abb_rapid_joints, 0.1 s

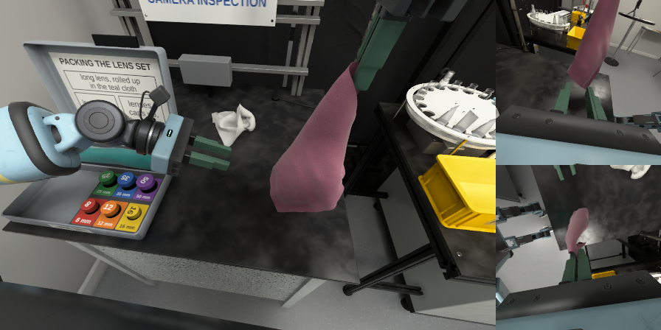R joints 166 24 -108 91 133 -90 -29, 466 -92 339, -1 6 -100, 100 0 -1, 2. L joints 99 60 -76 117 127 -36 -54, 471 97 157, 10 -92 -37, -99 -11 -1, 27. Torso joints 364. Base. Head 8 50. Camera 206 11 461, 64 9 -77, 14 -99 0
T_ROB_R: MoveAbsJ [165.6,24.0,-108.3,91.0,132.9,-89.8,-28.8], vmax, fine, tool0;
T_ROB_R: g_MoveTo 1.9;
T_ROB_L: MoveAbsJ [99.2,60.2,-75.6,117.5,127.1,-35.7,-53.6], vmax, fine, tool0;
T_ROB_L: g_MoveTo 27.3;
Set_torso [363.8];
Set_base [0.0,0.0,0.0];
Set_head [8.0,49.9];

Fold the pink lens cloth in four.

T_ROB_R: MoveAbsJ [165.6,24.0,-108.3,91.0,132.9,-89.8,-28.9], vmax, fine, tool0;
T_ROB_R: g_MoveTo 0.3;
Set_base [0.0,0.2,0.0];
